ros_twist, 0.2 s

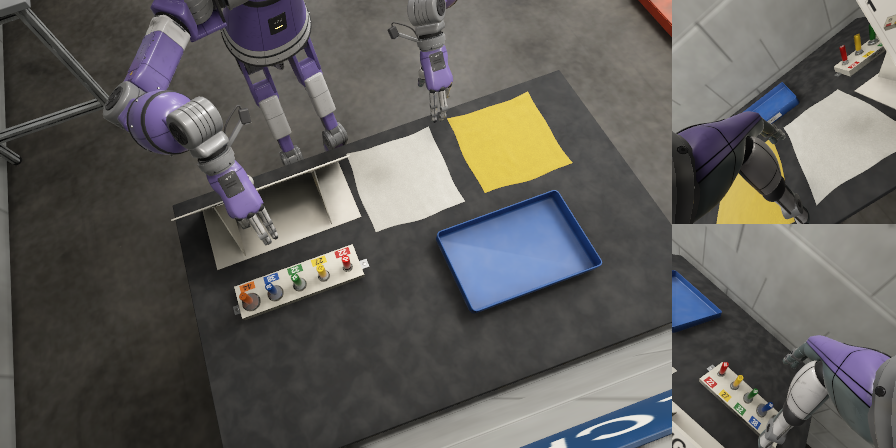R 600 -280 324, 0 0 -100, 100 0 0, 96, tips 15 -12 123, 23 102 126, 6 106 125, -10 40 66. L 450 238 162, 0 1 -100, -98 19 0, 96, tips 15 12 123, 24 -104 125, 6 -106 126, -10 -40 66. Base. Camera 1012 -238 1092, -38 10 -92, 47 88 -10

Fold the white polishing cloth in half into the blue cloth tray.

right_twist: {linear: {x: -0.025, y: 0.032, z: -0.005}, angular: {x: 0.00, y: 0.00, z: 0.00}}
right_gripper: {position: 0.091}
right_thumb: {thumb_x: 0.000, thumb_y: 0.054, thumb_z: 0.010}
right_index: {index_x: -0.002, index_y: -0.036, index_z: 0.008}
right_middle: {middle_x: 0.000, middle_y: -0.031, middle_z: 0.000}
right_ring: {ring_x: 0.000, ring_y: 0.000, ring_z: 0.000}
left_twist: {linear: {x: 0.000, y: 0.001, z: -0.036}, angular: {x: 0.00, y: 0.00, z: 0.00}}
left_gripper: {position: 0.089}
left_thumb: {thumb_x: 0.000, thumb_y: -0.051, thumb_z: 0.008}
left_index: {index_x: -0.001, index_y: 0.038, index_z: 0.006}
left_middle: {middle_x: 0.000, middle_y: 0.030, middle_z: 0.000}
left_ring: {ring_x: 0.000, ring_y: 0.000, ring_z: 0.000}
cmd_vel: {linear: {x: 0.000, y: 0.000}, angular: {z: 0.00}}
